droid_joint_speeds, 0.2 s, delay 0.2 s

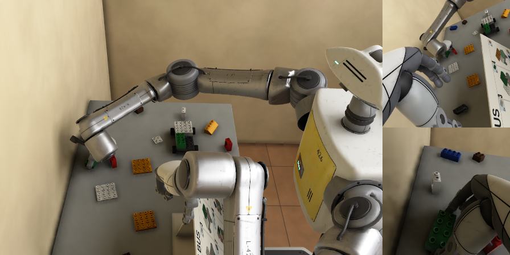R joints 75 37 -78 58 -130 97 -25, 755 -293 17, 39 -13 -91, -33 -94 -1, 41, tips 12 7 134, 16 82 135, 7 47 76, -11 43 68. L joints 61 60 -8 132 105 -97 20, 478 183 370, 0 0 -100, -45 89 0, 67, tips 12 -9 134, 25 -92 136, 7 -92 135, -11 -43 71. Torso joints 616. Base. Camera 511 738 1076, -6 -75 -66, -100 3 6

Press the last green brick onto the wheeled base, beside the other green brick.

[0.10, 0.09, 0.01, 0.12, 0.06, 0.11, -0.02, 0.76, 0.000, 0.000, 0.000, 0.002, -0.005, -0.002, 0.000, 0.000, -0.014, 0.000, 0.005, -0.010, 0.00, 0.01, 0.01, 0.01, 0.01, 0.00, 0.01, 0.36, 0.000, 0.000, 0.000, 0.000, 0.000, 0.000, 0.000, 0.000, 0.000, 0.000, 0.000, 0.000, 0.001, 0.000, 0.000, 0.00]
